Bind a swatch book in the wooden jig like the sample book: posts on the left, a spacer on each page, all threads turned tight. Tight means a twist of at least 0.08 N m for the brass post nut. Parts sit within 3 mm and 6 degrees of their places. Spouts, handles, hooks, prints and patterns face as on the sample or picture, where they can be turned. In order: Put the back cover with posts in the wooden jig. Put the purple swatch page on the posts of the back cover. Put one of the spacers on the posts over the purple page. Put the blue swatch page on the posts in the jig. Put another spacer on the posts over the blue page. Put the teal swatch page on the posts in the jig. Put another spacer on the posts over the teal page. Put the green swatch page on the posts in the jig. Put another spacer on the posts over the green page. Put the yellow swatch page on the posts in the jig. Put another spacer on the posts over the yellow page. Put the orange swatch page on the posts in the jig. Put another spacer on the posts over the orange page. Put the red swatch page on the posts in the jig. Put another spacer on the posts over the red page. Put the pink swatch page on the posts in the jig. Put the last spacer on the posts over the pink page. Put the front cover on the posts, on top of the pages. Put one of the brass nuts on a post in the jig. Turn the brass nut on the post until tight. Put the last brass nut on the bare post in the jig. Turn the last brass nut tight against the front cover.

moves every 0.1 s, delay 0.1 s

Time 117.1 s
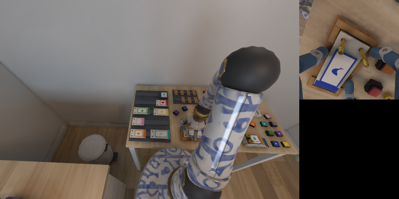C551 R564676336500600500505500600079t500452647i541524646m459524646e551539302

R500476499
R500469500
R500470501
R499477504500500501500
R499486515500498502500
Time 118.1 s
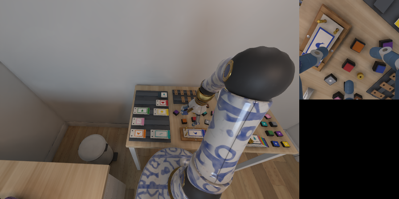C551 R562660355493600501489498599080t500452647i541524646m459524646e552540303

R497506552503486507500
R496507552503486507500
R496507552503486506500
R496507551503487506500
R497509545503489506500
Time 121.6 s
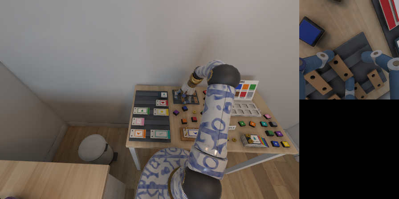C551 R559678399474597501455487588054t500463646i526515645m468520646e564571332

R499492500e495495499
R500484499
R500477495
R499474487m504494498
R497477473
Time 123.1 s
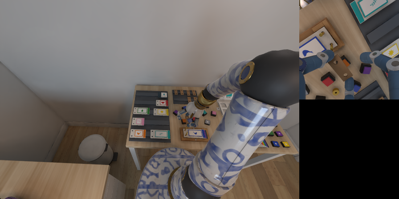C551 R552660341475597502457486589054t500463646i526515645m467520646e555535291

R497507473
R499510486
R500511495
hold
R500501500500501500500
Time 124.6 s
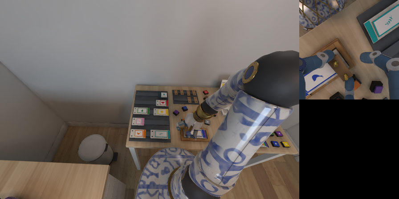C551 R552670333474597502457487589054t500463646i526515645m467520646e559537296

R500515500
R500511500500500500500
R500506500
hold
hold
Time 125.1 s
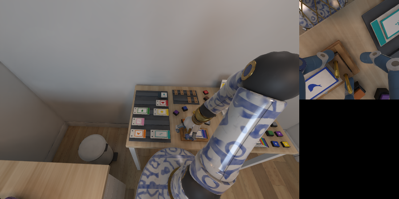C551 R552676333474597501456487589054t500462646i526515645m467520646e562540300

Rt500504499m503495499
Rt500501500m501498500
Rt500499500m499500500
Rt500499500i501501500m499501500
Rt500498500i502501500m498501500
Rt500498500i503502500m498501500
Rt500494500i507504501m495502500
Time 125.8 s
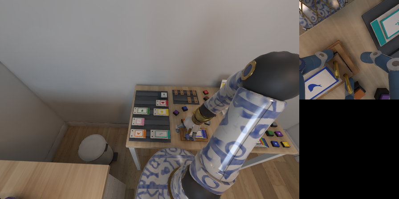C551 R551676333474597501456487589059t500460646i527516645m465521647e562540300

Rt500492500i513507501m492504500
Ri512507501m492504500
Rm492504500
R500500500i504502500
Rm499500500
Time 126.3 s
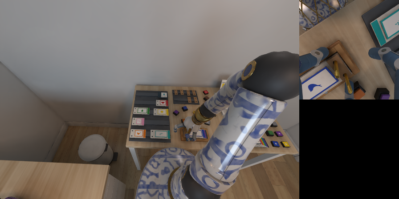C551 R551676333474597501456487589080t500452646i540523646m457525646e562540300

R500498500m502498500
R500491500m503498500
R500482500
R500472500
R499467500
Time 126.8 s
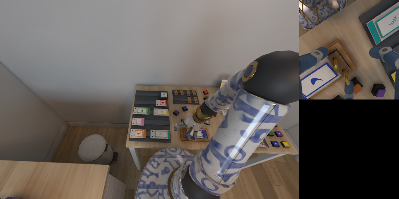C551 R552668333474597501456487589079t500452646i541524646m458524646e558536293

R493474500500501500500
R485484501499504499500
R475495501498509496500
R468504501498513493500
R465508501498515492500
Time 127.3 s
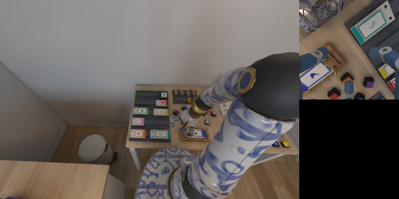C551 R541661333481598502467491594079t500452646i541524646m458524646e548532286

R464508502497516492500
R464508502497517492500
R465509502498516493500
R465510501498515493500
R467511501498513494500
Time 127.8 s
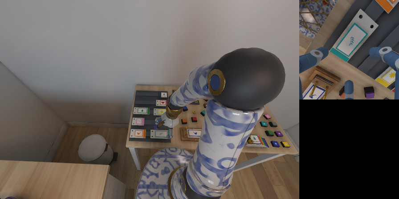C551 R522666334497600501496499600079t500452646i541524646m458524646e536534292

R475512501499508497500
R484511501
R493507500
R498502500
hold
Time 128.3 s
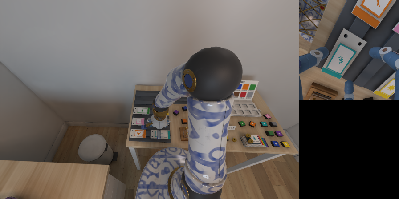C551 R514671334500600500503500600079t500452646i541524646m458524646e530537298

hold
R500507500t500497500i503502500m498501500
R500514501
R500516501t500498500
R500514500
R500511500
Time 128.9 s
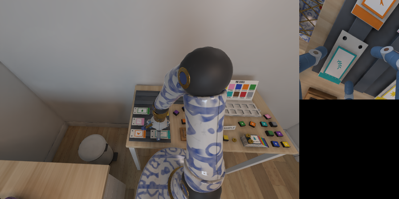C551 R514677334500600499503501600084t500450646i543525646m457525646e528540304

R500508501
R501504500
hold
R500500500
hold
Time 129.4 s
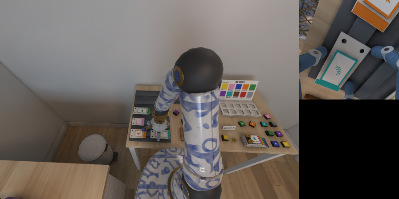C551 R514680335500600500503500600084t500450646i544525646m457525646e527542306

Rt500503500i497498500m503499500
Rt500509500i493495500m507496500
Rt500512500i490494500m511494500
R500500500t500503500i496498500m504498500
Rt500504499i494496499m506496499
Rt500505499m504496499
Rt500508499i494495499m505494499
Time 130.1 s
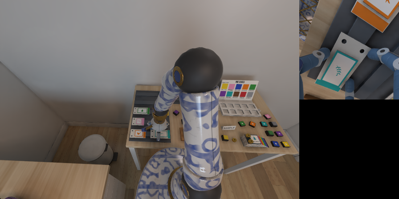C551 R514680335500600500503500600069t500455647i535522646m464522646e527542306

hold
Ri497495500
Rt500507499
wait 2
R500494500i499494499m503494499
R501487500
R505479500
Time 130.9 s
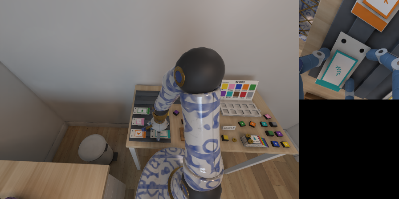C551 R514677335500600500503500600068t500455647i535520646m465521646e528540303

R512475500m502493499
R524475500500501500500
R536478500
R545482500
R549485500
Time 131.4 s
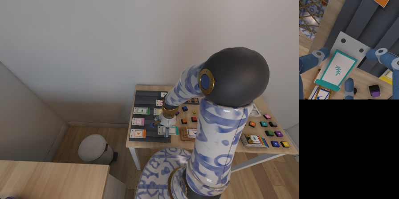C551 R530664335499600500503500600068t500455647i535520646m464521646e538533291

R550489500499501499500
R552493501
R549497501
R545499501500501499500
R537503501
